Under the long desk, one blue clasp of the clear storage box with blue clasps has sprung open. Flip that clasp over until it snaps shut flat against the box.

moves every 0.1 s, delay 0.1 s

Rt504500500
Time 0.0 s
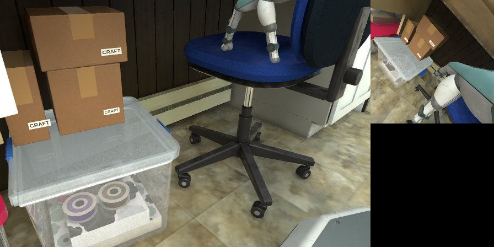C529 R531534388499600500434500575096t515488623i521606624m504606625e554393368

Rt516507501
Rt515517503
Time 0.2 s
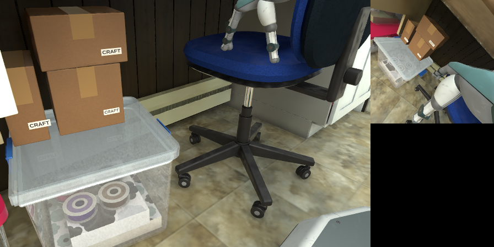C529 R531534388499600500434500575096t521490624i521606624m504606625e554393368

Rt512529503
Rt507531501
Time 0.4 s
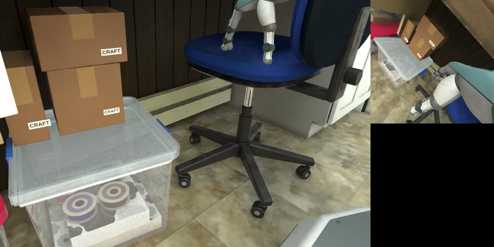C529 R531534388499600500434500575081t532510627i521606624m504606625e554393368

Rt506533497
Rt506532493
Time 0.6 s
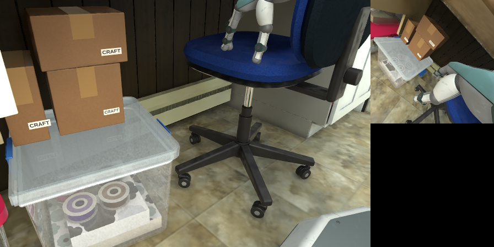C529 R531534388499600500434500575066t535525626i521606624m504606625e554393368

Rt504531489
Rt502529486
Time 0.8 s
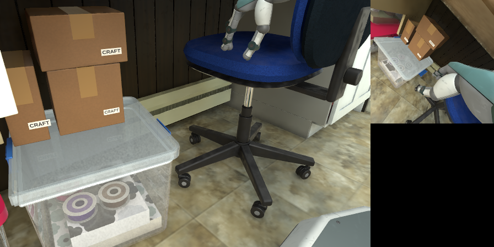C529 R531534388499600500434500575042t538549618i521606624m504606625e554393368

Rt500527483
Rt498524480
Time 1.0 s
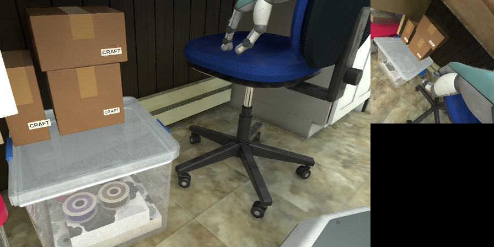C529 R531534388499600500434500575025t539566608i521606624m504606625e554393368

Rt497519481
Rt500511484
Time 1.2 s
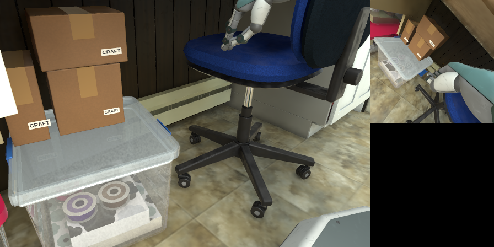C529 R531534388499600500434500575012t538579595i521606624m504606625e554393368

Rt507506488
R500501500t508503491
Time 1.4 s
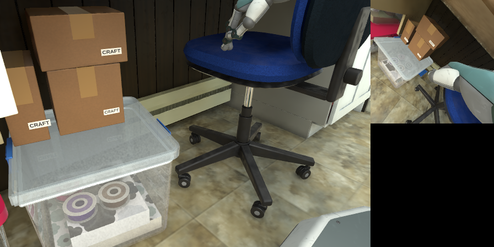C529 R531534388499600500434500575010t541581589i521606624m504606625e554393368

R500505500t507503492e500505500
R500510500t504503493e500510500
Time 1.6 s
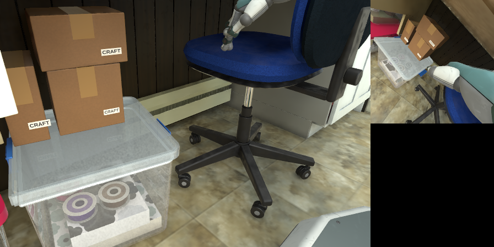C529 R531535388499600500434500575008t546583584i521606624m504606625e554394368

R500515500t503502495e501515499
R500519500t503502496e500519500
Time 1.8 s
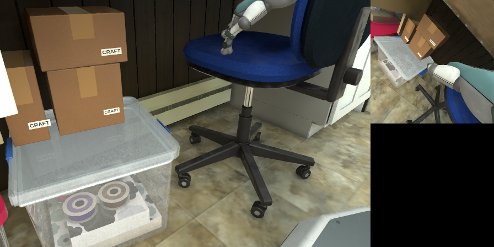C529 R531539388499600500434500575006t548585580i521606624m504606625e554397368

R500524500t502501497e498524502
R500527500e497527503
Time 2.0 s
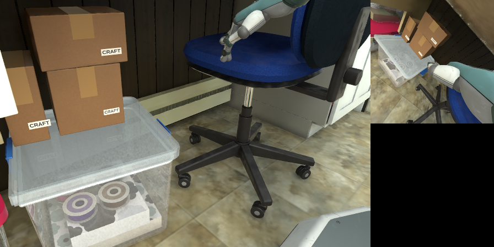C529 R531544388500600500434500575005t550586578i521606624m504606625e554402368

R500526500e498526502
R500522500e500523500
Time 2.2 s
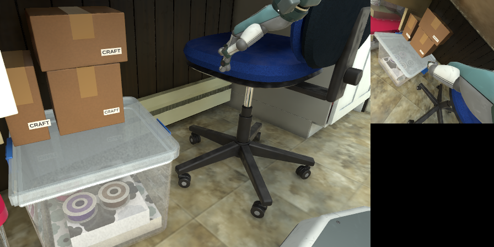C529 R531548388500600499434500575005t550586577i521606624m504606625e553407369

R500520500e500521500
R500520500t499500500e500520500
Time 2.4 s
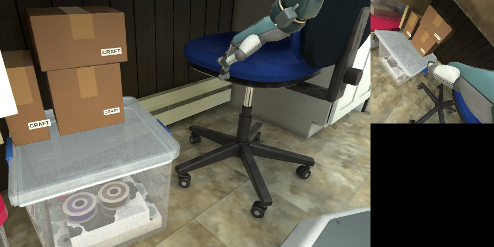C529 R531552388499600500434500575005t550586577i521606624m504606625e553412369

R500519500e501519499
R500520500t499500499e501521499
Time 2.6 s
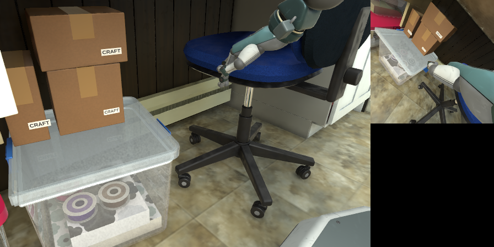C529 R531557388499600500434500575005t549586577i521606624m504606625e553416369

R500522500e500522500
R500522500e500522500
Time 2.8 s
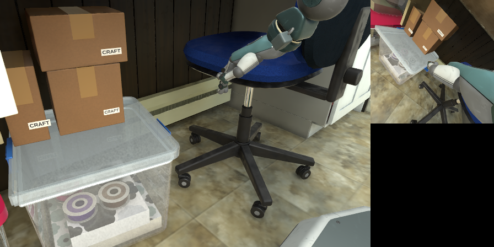C529 R531562388500600500434500575005t549586576i521606624m504606625e553420369

R500522500e500522500
R500523500t499500499e500523500
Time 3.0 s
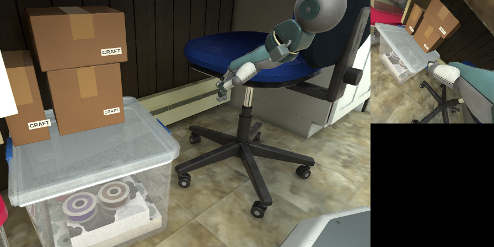C529 R531566388499600500434500575005t549586576i521606624m504606625e553425369

R500523500e500523500
R500522500e500522500
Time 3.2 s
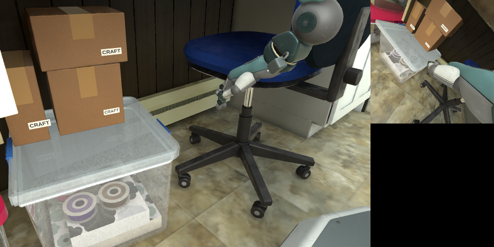C529 R531572388499600500434500575005t548586575i521606624m504606625e553430369

R500521500e500522500
R500521500t502500502e500521500
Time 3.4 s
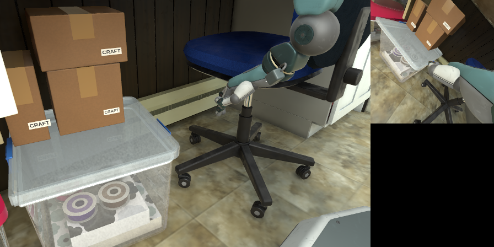C529 R531575388499600500434500575005t548586575i521606624m504606625e553434369

R500520500e500520500
R500520500t502500502e501520500
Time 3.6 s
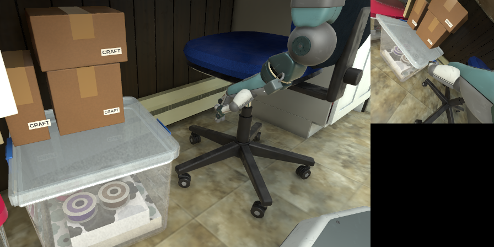C529 R531579388499600500434500575005t549586577i521606624m504606625e553439369

R500521500e501521500
R500522500e500522500
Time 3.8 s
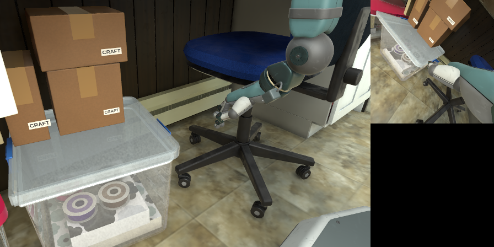C529 R531584388499600500434500575005t550586577i521606624m504606625e553443369

R500521500e501521500
R500518500e502518498
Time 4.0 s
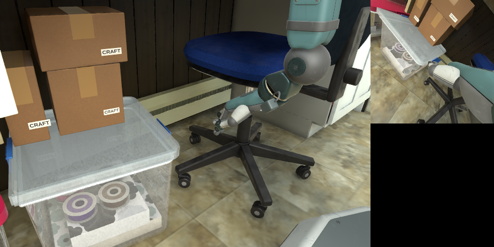C529 R531589388499600500434500575005t550586578i521606624m504606625e553447369

R500515500e504515496
R500510500e503510497
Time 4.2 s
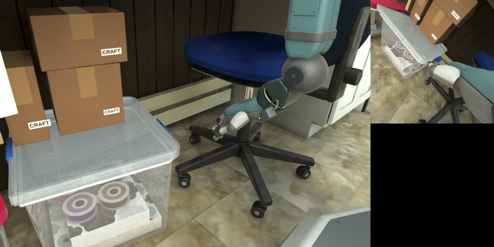C529 R531591388499600500434500575005t550586578i521606624m504606625e554451368

hold
R500501500
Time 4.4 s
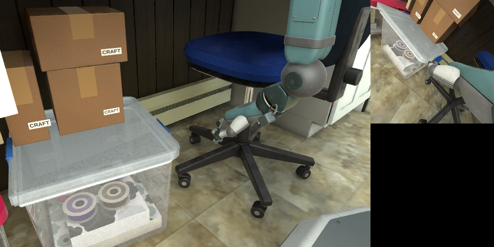C529 R531592388499600500434500575005t550586578i521606624m504606625e555452367

hold
hold
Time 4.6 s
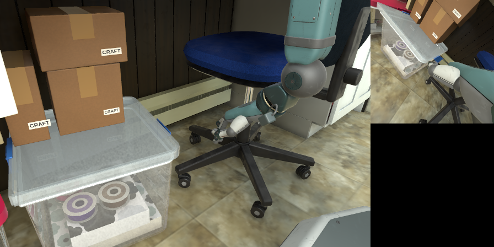C529 R531593388499600500434500575005t550586578i521606624m504606625e554452368

hold
R498502501500502502500
R495503503499504504500
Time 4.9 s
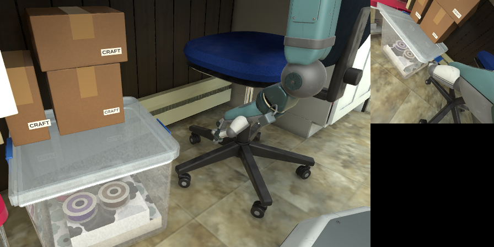C529 R531593388499600500434500575005t550586578i521606624m504606625e554452368

R491507505498508507500
R488510508497511510500
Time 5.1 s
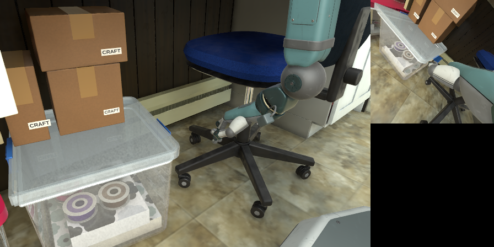C529 R529593389496600499437498578005t550586578i521606624m504606625e553454369

R486512509497514513500
R486513510497514514500
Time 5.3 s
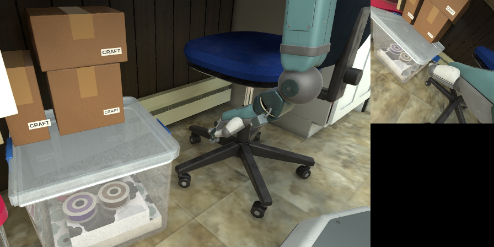C529 R526596391488599498444495583005t550586578i521606624m504606625e551458371

R486515510497514514500
R487516511496513514500
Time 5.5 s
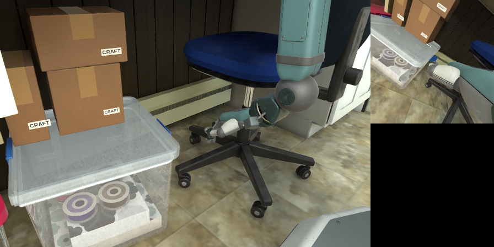C529 R522599394475597498456491589005t550586578i521606624m504606625e549464374

R488516511496513515500
R488516512497513515500
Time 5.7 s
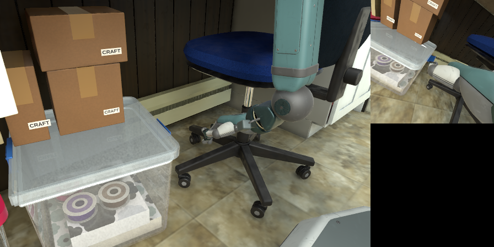C529 R519602396464593498466489593005t550586578i521606624m504606625e547469376

R488517512497512516500
R488517513496512516500
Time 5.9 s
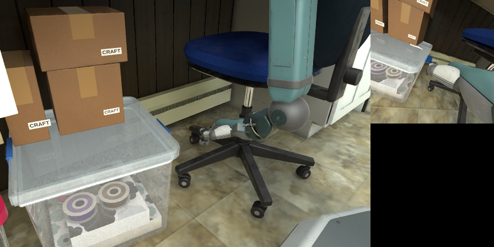C529 R517605398457590499473488595005t550586578i521606624m504606625e545476379

R488517513496511516500
R488517514496511516500
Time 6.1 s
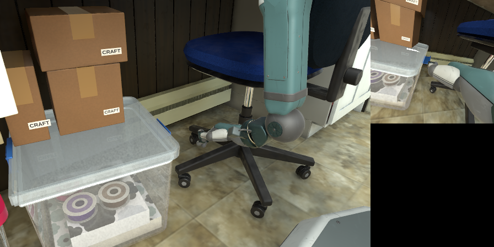C529 R514608401447585501483488598005t550586578i521606624m504606625e544483380

R488517514496511516500
R488516515495510516500
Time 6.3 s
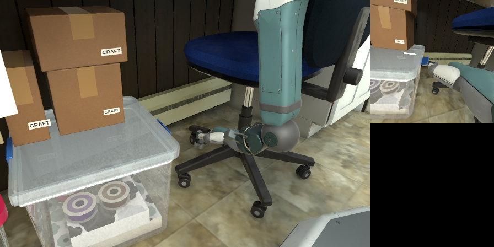C529 R511612405435576504494489599005t550586578i521606624m504606625e543490382

R488516515495510517500
R487516515495509517500
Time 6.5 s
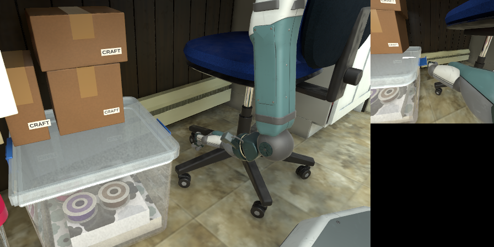C529 R508614407429570506500492600005t550586578i521606624m504606625e542496383

R487515516495509517500
R486513516494508517500
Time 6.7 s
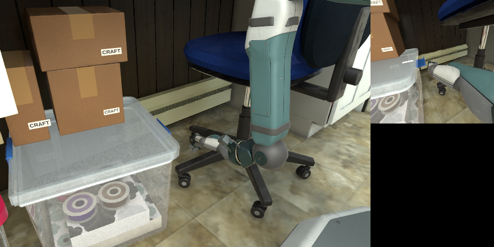C529 R504618411419558509509496600005t550586578i521606624m504606625e541503383

R488511515494507515500
R489509513495506513500
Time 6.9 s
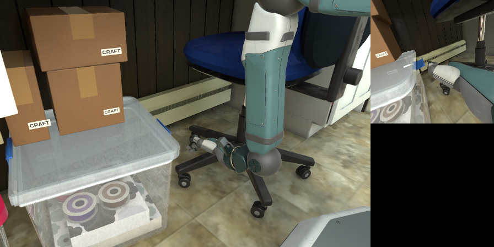C529 R502620414415551511513500599005t550586578i521606624m504606625e541508383

R492506510496504510500
R495504506498502506500
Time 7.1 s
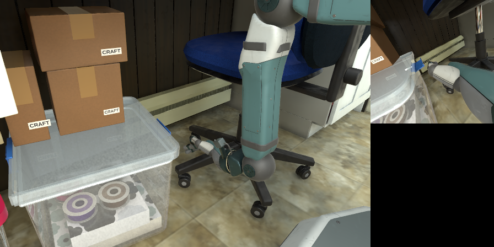C529 R499621417410542513517506598005t550586578i521606624m504606625e541512383

R498501503499501503500
hold
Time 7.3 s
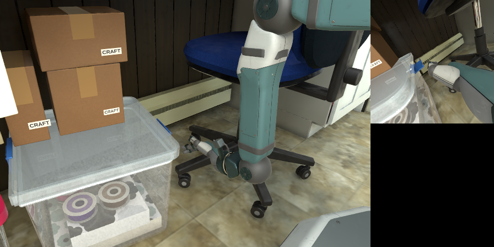C529 R499621417409540513517506598005t550586578i521606624m504606625e541513383

hold
hold
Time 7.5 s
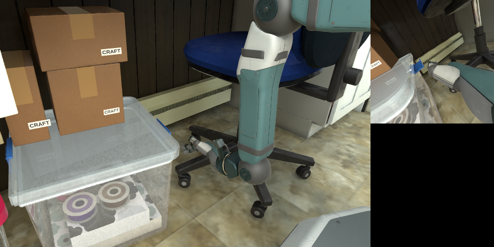C529 R499621417409540513518507598005t550586578i521606624m504606625e541513383

R495501506498501501500
R488501513497502503500
R480501518496502506500
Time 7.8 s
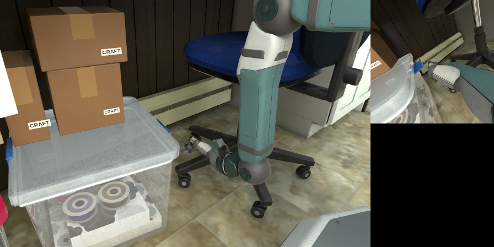C529 R497622420409538514519509598005t550586578i521606624m504606625e541514383

R475500521496502507500
R470498525496502507500
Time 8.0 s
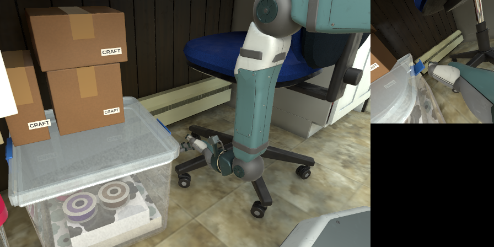C529 R492622424407534514519513597005t550586578i521606624m504606625e541515382

R470494527496502506500
R480488521497502505500
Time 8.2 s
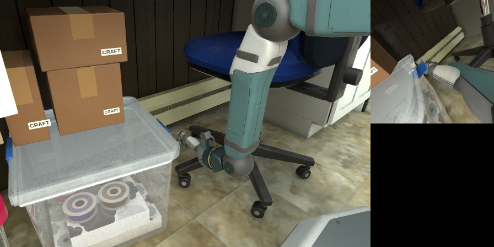C529 R487621429406530514520516597005t550586578i521606624m504606625e541517382

R493482513498502503500
R500479507498502502500
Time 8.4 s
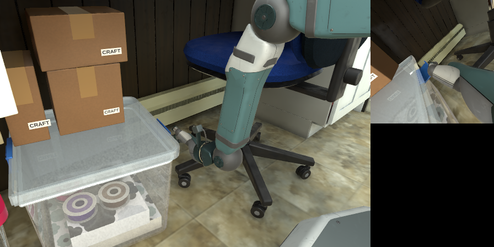C529 R483617433405527515521519596005t550586578i521606624m504606625e541514382

R501477503498501502500
R499478500
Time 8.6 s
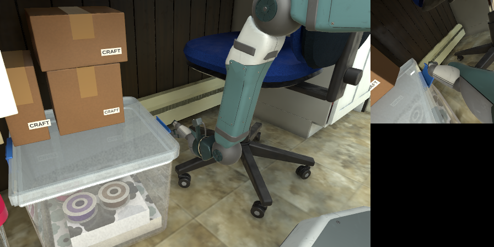C529 R483614434405526516521520596005t550586578i521606624m504606625e541510383

R497481498499500501500
R495485496499499501500
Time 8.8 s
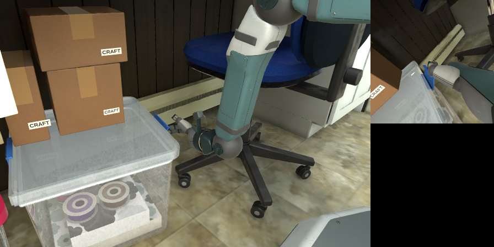C529 R483609434405526516521521595005t550586578i521606624m504606625e541506382

R494489496499499501500
R493493496499499501500
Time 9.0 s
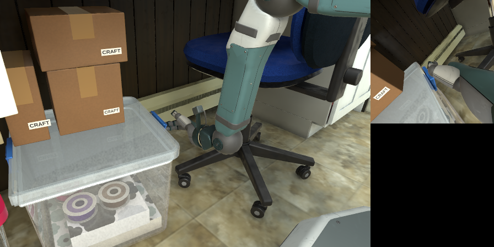C529 R482606433404525515521522595005t550586578i521606624m504606625e540503382

R494496496
R496498497
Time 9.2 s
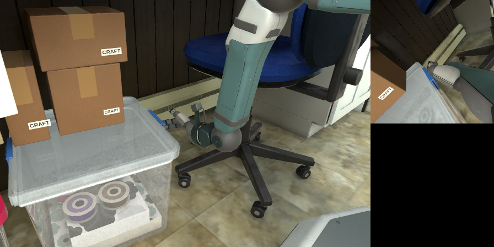C529 R481605432404525515520523595005t550586578i521606624m504606625e540502381

hold
hold
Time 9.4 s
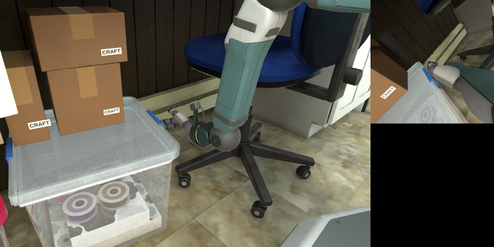C529 R480605432404525514520523595005t550586578i521607624m504606625e539502381

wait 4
R499500499
hold
hold
R497500498500499501500
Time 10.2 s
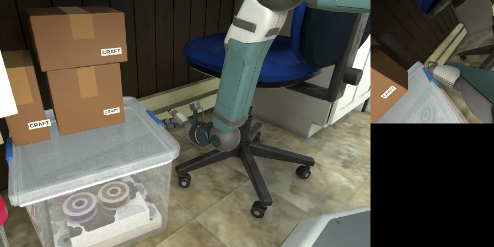C529 R480605432404524514520523595006t550586578i521607624m504606625e539502381

R495499497
R496499497
